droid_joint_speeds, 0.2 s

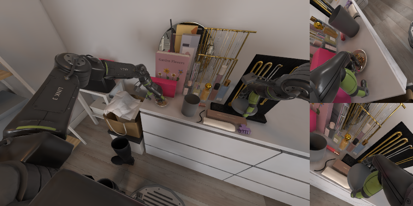R joints 90 54 -78 112 -117 81 -123, 518 -214 174, 0 0 -100, 100 1 0, 82, tips 15 -1 125, 21 96 126, 3 97 125, -13 91 122, -27 91 109. L joints 98 33 -126 65 -39 47 104, 583 198 6, 8 13 -99, -14 98 12, 27, tips 16 -18 107, 16 -76 108, 6 -44 74, -10 -40 66, -21 -39 60. Torso joints 329. Camera 99 26 518, 66 23 -72, 33 -94 0

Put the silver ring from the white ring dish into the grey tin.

[0.00, 0.00, 0.00, 0.00, 0.00, 0.00, 0.00, 0.30, 0.000, 0.000, 0.000, 0.000, 0.000, 0.000, 0.000, 0.000, 0.000, 0.000, 0.000, 0.000, 0.000, 0.000, 0.000, -0.08, 0.07, 0.14, -0.03, 0.10, 0.04, -0.15, 0.75, 0.000, -0.006, -0.002, 0.000, 0.000, 0.000, 0.000, 0.000, -0.016, 0.000, 0.000, -0.015, 0.001, 0.000, -0.013, 0.000]
